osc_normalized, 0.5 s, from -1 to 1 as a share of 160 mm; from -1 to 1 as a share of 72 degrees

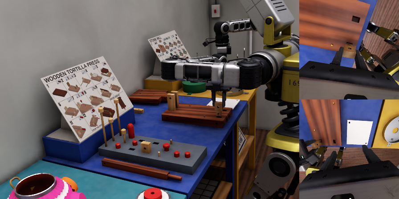R 380 -149 232, 0 0 -100, 50 -87 0, 79. L 299 20 108, 1 1 -100, -96 -27 -1, 35. Base. Camera -461 1233 643, 67 -67 -33, -72 -69 -9

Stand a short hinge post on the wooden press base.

[0.000, 0.000, 0.000, 0.000, 0.000, 0.000, -0.44, -0.001, -0.001, -0.076, 0.000, 0.000, 0.000, 0.54, 0.000, 0.000, 0.000]
